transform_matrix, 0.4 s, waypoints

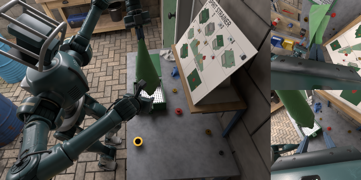R 483 -86 351, 20 72 -67, 96 -26 1, 50. L 461 117 495, 21 -53 -82, 93 36 0, 2. Base. Camera 571 -500 928, -19 61 -77, 98 13 -13
right matrix: 0.172 0.965 0.200 0.483 0.644 -0.263 0.718 -0.086 0.745 0.005 -0.667 0.351; gripper: 0.050
left matrix: -0.291 0.934 0.207 0.461 0.767 0.357 -0.533 0.117 -0.571 0.004 -0.821 0.495; gripper: 0.002
base: 0.000 0.000 0.000

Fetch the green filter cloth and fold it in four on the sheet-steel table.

right matrix: 0.175 0.958 0.227 0.478 0.610 -0.286 0.739 -0.076 0.773 0.008 -0.635 0.345
left matrix: -0.167 0.963 0.213 0.464 0.871 0.245 -0.426 0.126 -0.463 0.114 -0.879 0.494; gripper: 0.000
